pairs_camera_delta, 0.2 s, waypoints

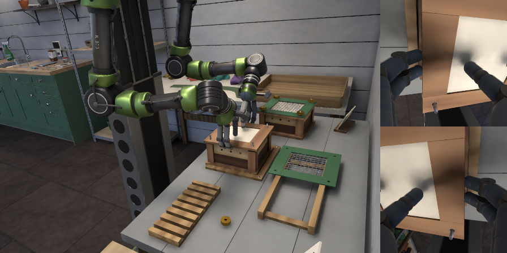R 144 44 971, 24 78 58, -47 61 -63, 52, tips 0 -36 146, 12 33 146, -12 33 146. L 222 -15 1085, -3 98 19, -52 14 -84, 53, tips 0 36 146, 12 -34 147, -12 -34 147. Base. Camera 565, -10 -91 -40

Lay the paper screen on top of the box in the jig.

R: position x=+2 y=+4 z=+4 rotation rx=+0.5 ry=+0.1 rz=-0.4 grip=-15 thumb thumb_x=+0 thumb_y=+0 thumb_z=+0 index index_x=+0 index_y=-10 index_z=-2 middle middle_x=+0 middle_y=-10 middle_z=-2 | L: position x=-1 y=+7 z=+0 rotation rx=-0.5 ry=+0.0 rz=+0.3 grip=-16 thumb thumb_x=+0 thumb_y=+0 thumb_z=+0 index index_x=+0 index_y=+11 index_z=-1 middle middle_x=+0 middle_y=+12 middle_z=-2 | base forward=+0 left=+0 turn_left=+0.0
